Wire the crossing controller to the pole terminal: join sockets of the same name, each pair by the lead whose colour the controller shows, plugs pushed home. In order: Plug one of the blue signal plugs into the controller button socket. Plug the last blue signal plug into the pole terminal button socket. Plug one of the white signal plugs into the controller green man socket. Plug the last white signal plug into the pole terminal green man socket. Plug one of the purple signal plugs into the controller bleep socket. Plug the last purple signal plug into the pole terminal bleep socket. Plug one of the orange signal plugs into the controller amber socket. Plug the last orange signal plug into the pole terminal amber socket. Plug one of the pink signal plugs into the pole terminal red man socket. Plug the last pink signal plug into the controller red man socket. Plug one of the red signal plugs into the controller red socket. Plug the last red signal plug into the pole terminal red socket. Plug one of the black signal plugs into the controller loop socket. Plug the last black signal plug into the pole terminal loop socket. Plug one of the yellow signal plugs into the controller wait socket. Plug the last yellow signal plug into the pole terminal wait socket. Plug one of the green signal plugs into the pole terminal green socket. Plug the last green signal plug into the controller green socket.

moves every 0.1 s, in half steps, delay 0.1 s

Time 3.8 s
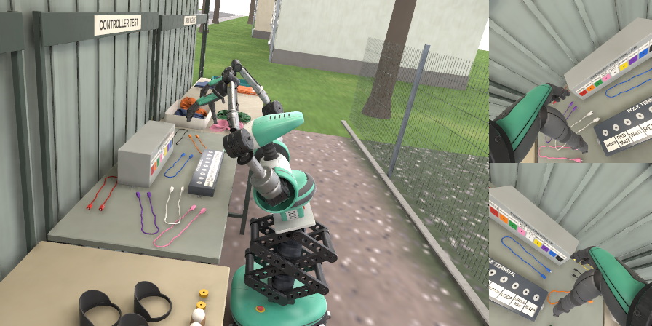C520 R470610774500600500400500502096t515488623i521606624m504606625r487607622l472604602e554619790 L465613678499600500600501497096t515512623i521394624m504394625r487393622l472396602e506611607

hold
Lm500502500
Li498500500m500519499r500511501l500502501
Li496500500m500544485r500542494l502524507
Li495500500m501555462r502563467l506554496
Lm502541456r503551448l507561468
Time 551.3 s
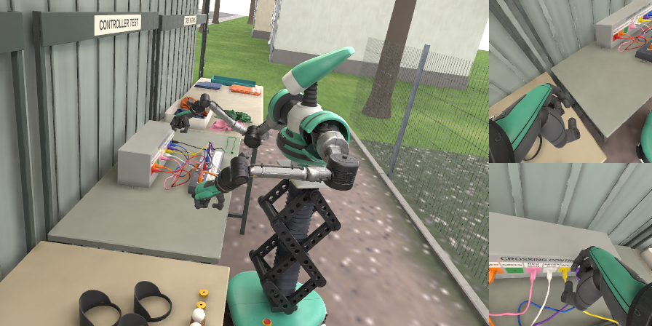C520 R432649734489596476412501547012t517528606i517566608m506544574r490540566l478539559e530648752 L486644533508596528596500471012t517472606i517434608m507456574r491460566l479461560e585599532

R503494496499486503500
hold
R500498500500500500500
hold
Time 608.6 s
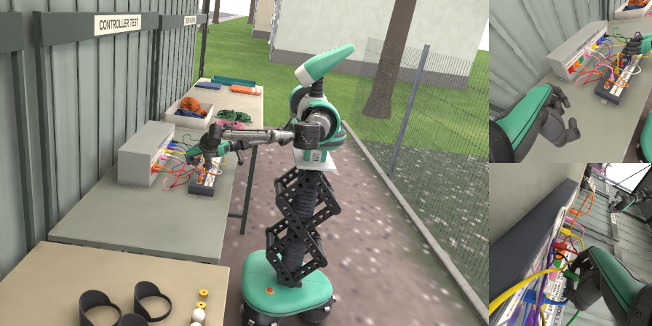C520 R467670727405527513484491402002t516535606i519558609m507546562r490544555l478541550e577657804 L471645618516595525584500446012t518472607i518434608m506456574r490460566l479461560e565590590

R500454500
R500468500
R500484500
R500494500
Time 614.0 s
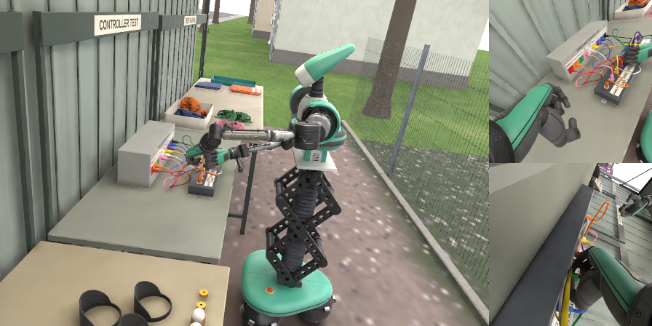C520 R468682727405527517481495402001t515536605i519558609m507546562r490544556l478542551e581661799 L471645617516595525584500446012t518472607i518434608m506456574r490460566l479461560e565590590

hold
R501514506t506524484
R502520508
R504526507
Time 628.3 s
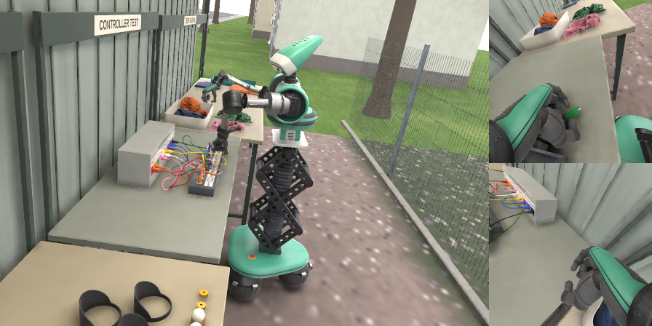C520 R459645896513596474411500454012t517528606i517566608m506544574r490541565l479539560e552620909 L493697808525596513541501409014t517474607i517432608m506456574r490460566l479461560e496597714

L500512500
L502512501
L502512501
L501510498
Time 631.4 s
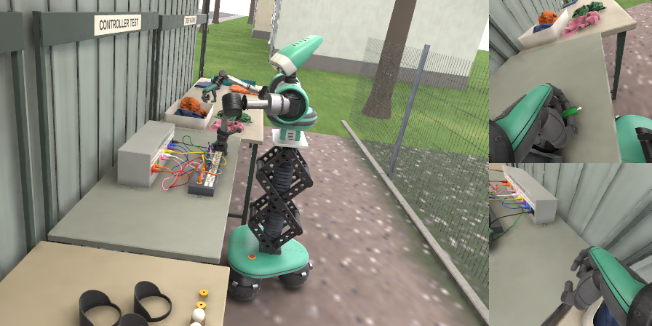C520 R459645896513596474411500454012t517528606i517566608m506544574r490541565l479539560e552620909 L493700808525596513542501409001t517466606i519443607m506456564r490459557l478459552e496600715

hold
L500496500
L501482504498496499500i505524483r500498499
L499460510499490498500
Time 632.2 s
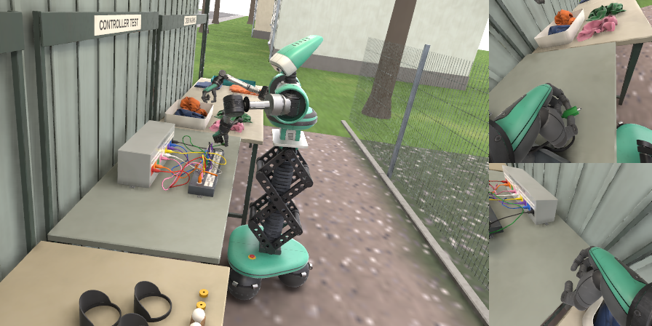C520 R459645896513596474411500454012t517528606i517566608m506544574r490541565l479539560e552620909 L491684811524596517559500419001t517466607i519443607m506455563r490457556l478458551e498599708

L477378492499456498500e512452470
L479390476499458498500e515448465
L478414457497454497500
L476436442497448495500
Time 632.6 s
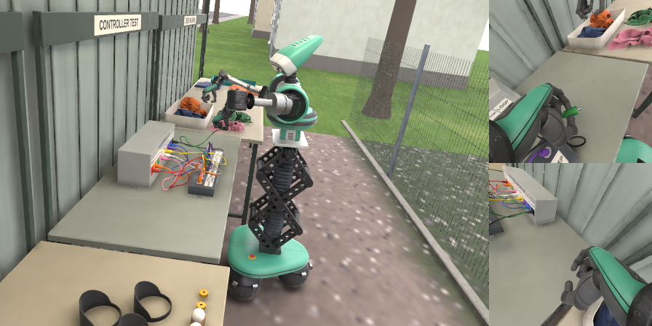C520 R459645896513596474411500454012t517528606i517566608m506544574r490541565l479539560e552620909 L486660808518596523582498443001t517466607i519443607m506455563r490457556l478458551e501591701

L473450429497444495500
L469460420497442495500
L463466410497444497500e535484451
L460472401497444497500e540480448
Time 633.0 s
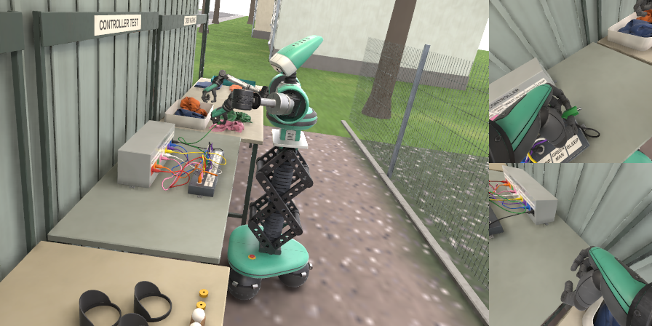C520 R459644896513596474411500454012t517528606i517566608m506544574r490541565l479539560e552620909 L480649793511595528598495480001t517466607i519443607m506455563r490457556l478458551e507587691

L456478391497444495500
L453482387497444495500
L451490384497444495500
L451496384497444495500e541502463
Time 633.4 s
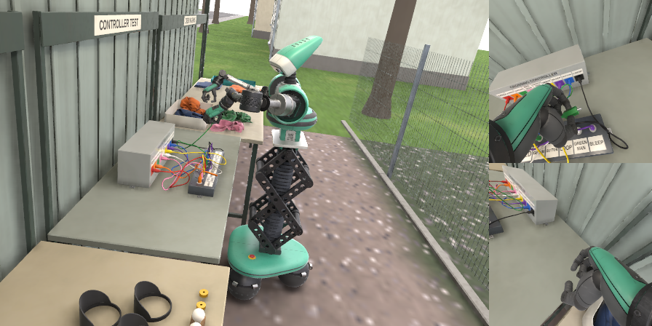C520 R459644896513596474411500454012t517528606i517566608m506544574r490541565l479539560e552621909 L469644768500595530596492525001t516466607i519443607m506455563r490457556l478458551e518586678

L449504384497444495500e537500470
L449508384497444495500
L451518384497444495500
L451520386497444497500
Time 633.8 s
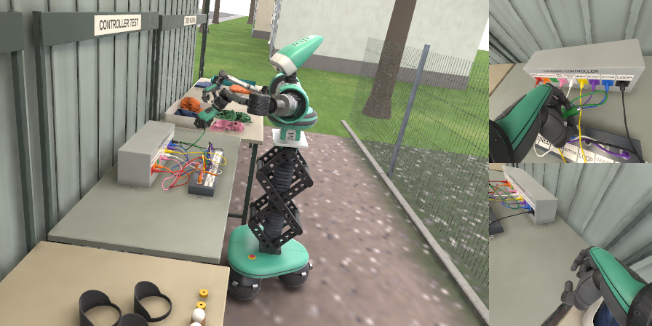C520 R459645896513596474411500454012t517528606i517566608m506544574r490541565l479539560e552620909 L458646743492596527579489561001t516466607i519443607m506455563r490457556l478458551e525587672

L452526389497444497500
L455532393497444495500e498506501
L459540403497442495500e488504507
L463544412497442497500e480506513
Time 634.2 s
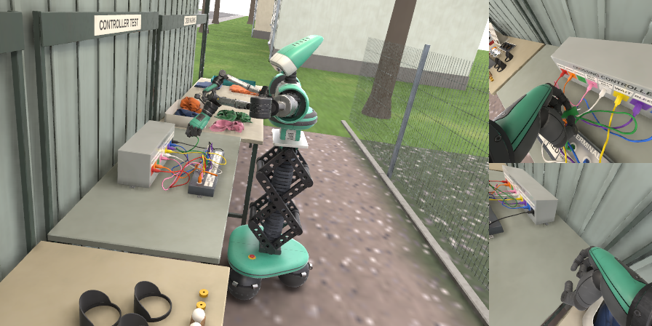C520 R459644896513596474411500454012t517528606i517566608m506544574r490541565l479539560e552620909 L449651723486596522552488585001t516466607i519443607m506455563r490457556l478458551e527589671

L467554421497444497500
L470560432497446497500
L475576444497446495500
L478586457497456497500
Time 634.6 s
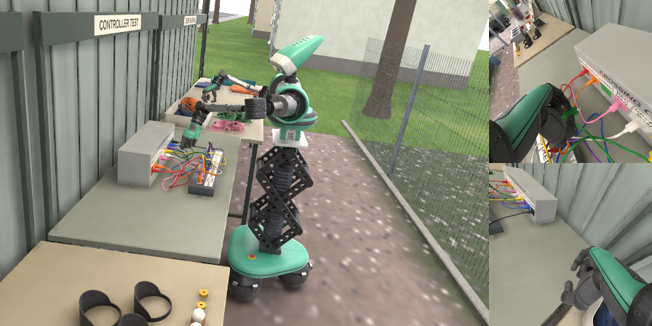C520 R459645896513596474411500454012t517528606i517566608m506544574r490541565l479539560e552620909 L442663707481597514514489598001t516466607i519443607m506455563r490457556l478458551e522591675

L478594474498476499500e465532532
L476584488e467528533
L472550497
L475520502500500500500
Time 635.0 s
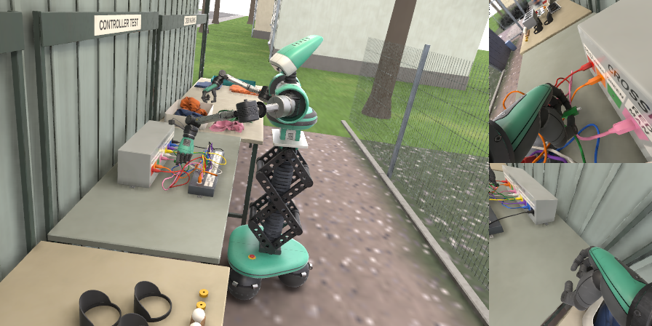C520 R459644896513596474411500454012t517528606i517566608m506544574r490541565l479539560e552620909 L436681702480598510498490599001t516466607i519443607m506455563r490457556l478458551e513599683

hold
hold
hold
L500498500
hold
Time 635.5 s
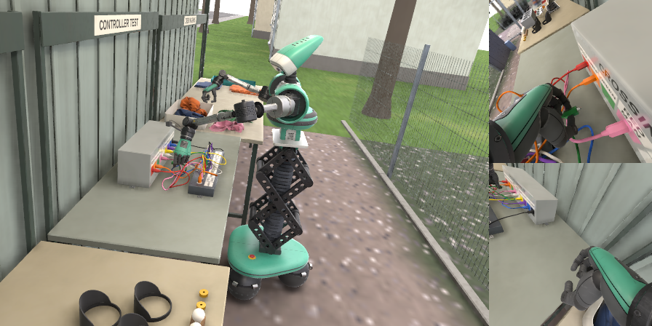C520 R459645896513596474411500454012t517528606i517566608m506544574r490541565l479539560e552620909 L434682702480598510498490599001t516466607i519443607m506455563r490457556l478458551e512599684

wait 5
Li505523484
Lt504479487i504520488l500500499
Lt503484490i503516491
L502500501t503486492i503514493
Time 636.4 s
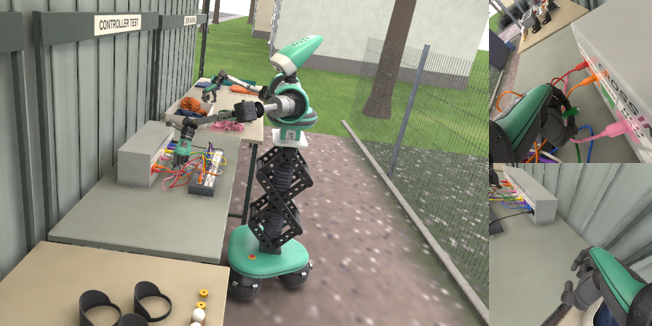C520 R459645896513596474411500454012t517528606i517566608m506544574r490541565l479539560e552620909 L434682702480598510498490599002t517466607i519443607m506455563r490457556l478458551e512599684

Lt502487493i502512494
Lt502488494i502511495
L500498500t502489494i502510495
hold
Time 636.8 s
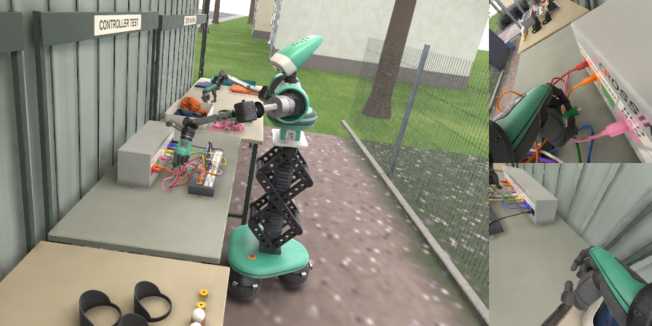C520 R459645896513596474411500454012t517528606i517566608m506544574r490541565l479539560e552620909 L434682702480598510498490599003t516467608i519443608m506455563r490457556l478458550e512599684

Ll501500501
Lt503481489i503516490m500500501r500501501
Lt505474481i505523483
Lt505473480i505524482
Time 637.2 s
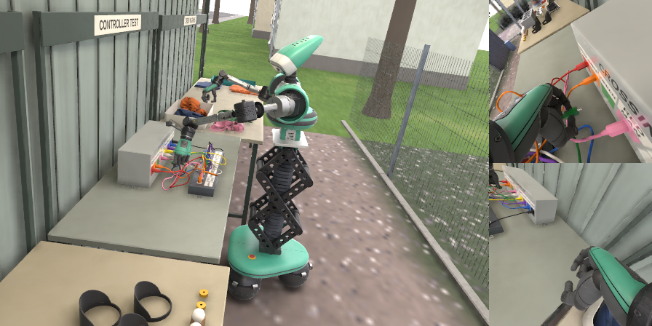C520 R459645896513596474411500454012t517528606i517566608m506544574r490541565l479539560e552620909 L434682702480598510498490599002t516467607i519443608m506455563r490457556l478458551e512599684

Lt505473481
Lm500500499r500499499
hold
hold
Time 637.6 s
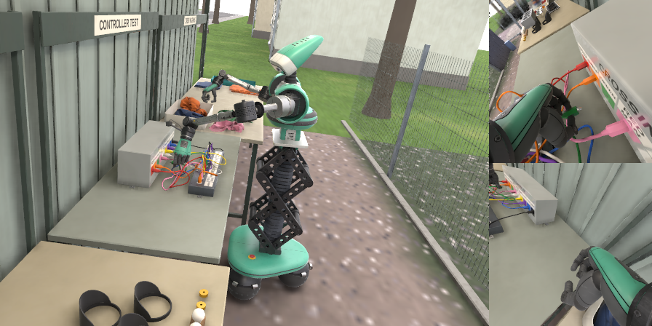C520 R459645896513596474411500454012t517528606i517566608m506544574r490541565l479539560e552620909 L434682702480598510498490599001t517466607i519443607m506455563r490457556l478458551e512599684

L488502499499500502500
L475504500
L465506501501498504500
L463506501
L467504500
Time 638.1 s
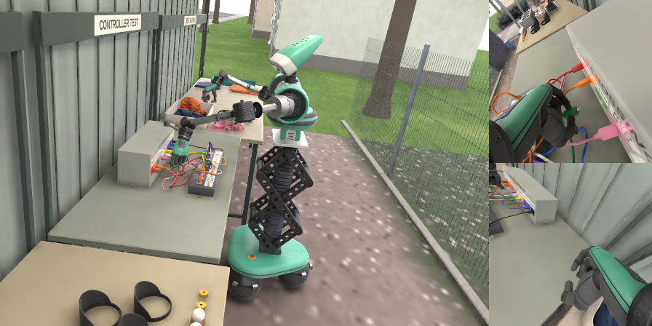C520 R459645896513596474411500454012t517528606i517566608m506544574r490541565l479539560e552620909 L429683702478597510498489599001t517466607i519443607m506455563r490457556l478458551e509601688

L475500500499498502500
L487498501
hold
hold
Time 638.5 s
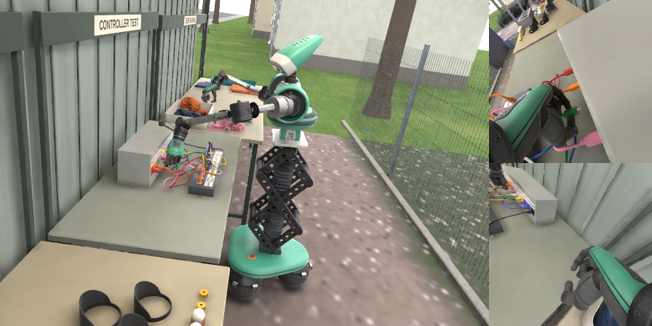C520 R459645896513596474411500454012t517528606i517566608m506544574r490541565l479539560e552620909 L424683702477597510497489599001t517466607i519443607m506455563r490457556l478458551e507602691

L496500499
L490498499
L484498500
L481498501502500501500
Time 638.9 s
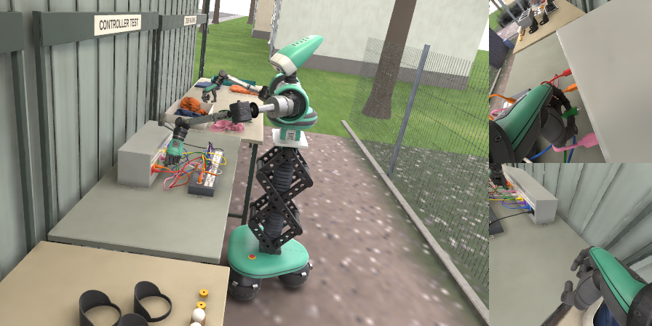C520 R459645896513596474411500454012t517528606i517566608m506544574r490541565l479539560e552620909 L424683702477597510497489599001t517466607i519443607m506455563r490457556l478458551e506602691

L485500502
L487500501
L489500501
L489498501
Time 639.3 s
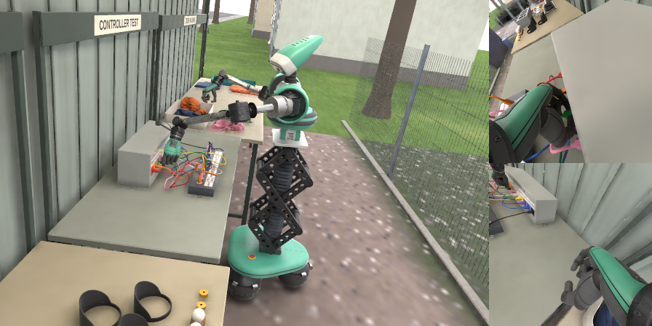C520 R459645896513596474411500454012t517528606i517566608m506544574r490541565l479539560e552620909 L420683703477597510497489599001t517466607i519443607m506455563r490457556l478458551e505603694

L486496505500500500500
L482496506
L477498509
L474496512
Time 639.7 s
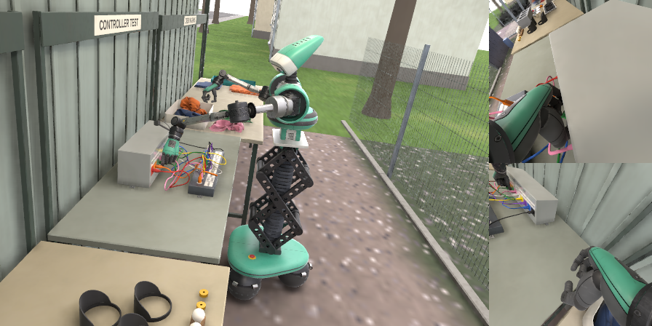C520 R459644896513596474411500454012t517528606i517566608m506544574r490541565l479539560e552620909 L419683702478597510496489599001t515466606i519443607m506455563r490457556l478458551e504604696

L472496513
L472496513
L474496514
Lt508476484
